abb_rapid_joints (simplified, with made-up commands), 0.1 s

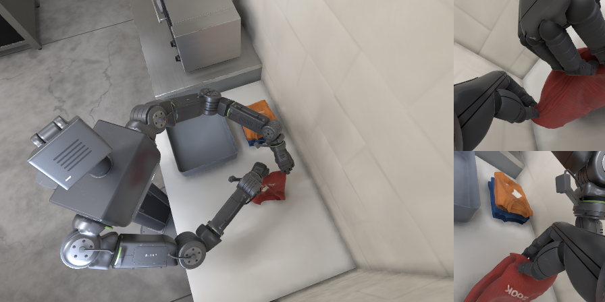R joints 56 -10 -74 65 58 -53 -18, 458 249 167, 7 7 -100, 11 99 7, 3, tips 11 26 105, 17 43 106, 2 42 105, -11 40 103, -23 40 92. L joints 24 51 -25 89 82 -51 -50, 559 297 166, 25 -6 -97, -59 78 -20, 0, tips 11 -32 105, 16 -44 106, 2 -44 106, -11 -38 102, -23 -40 91. Torso joints 837. Base. Camera 492 -98 1208, -17 36 -92, 95 32 -5
T_ROB_R: MoveAbsJ [56.1,-10.2,-74.2,65.4,58.5,-52.8,-17.6], v10, fine, tool0;
T_ROB_R: g_MoveTo 3.3;
T_ROB_R: Set_thumb [11.5,26.4,105.0];
T_ROB_R: Set_index [17.2,42.5,105.6];
T_ROB_R: Set_middle [1.9,42.1,105.5];
T_ROB_R: Set_ring [-11.3,40.4,103.1];
T_ROB_R: Set_little [-22.7,40.2,91.9];
T_ROB_L: MoveAbsJ [23.8,50.8,-25.0,89.3,81.8,-50.8,-49.8], v10, fine, tool0;
T_ROB_L: g_MoveTo 0.0;
T_ROB_L: Set_thumb [11.4,-32.4,105.5];
T_ROB_L: Set_index [16.3,-44.2,106.0];
T_ROB_L: Set_middle [1.8,-44.4,105.7];
T_ROB_L: Set_ring [-10.7,-38.4,102.4];
T_ROB_L: Set_little [-23.1,-40.2,91.3];
Set_torso [837.0];
Set_base [0.0,0.0,0.0];

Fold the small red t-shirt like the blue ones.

T_ROB_R: MoveAbsJ [56.4,-10.4,-74.6,65.2,58.6,-52.3,-17.4], v20, fine, tool0;
T_ROB_R: g_MoveTo 0.0;
T_ROB_R: Set_thumb [15.3,53.6,94.0];
T_ROB_R: Set_index [16.0,28.9,99.4];
T_ROB_R: Set_middle [3.7,34.5,101.5];
T_ROB_R: Set_ring [-10.1,38.5,101.9];
T_ROB_R: Set_little [-23.5,40.6,91.8];
T_ROB_L: MoveAbsJ [23.6,51.1,-24.8,89.5,81.8,-50.5,-50.0], v30, fine, tool0;
T_ROB_L: Set_thumb [15.4,-59.7,92.9];
T_ROB_L: Set_index [16.4,-29.7,100.0];
T_ROB_L: Set_middle [3.4,-36.4,101.6];
T_ROB_L: Set_ring [-10.7,-38.3,102.4];
Set_base [0.2,-0.1,0.0];
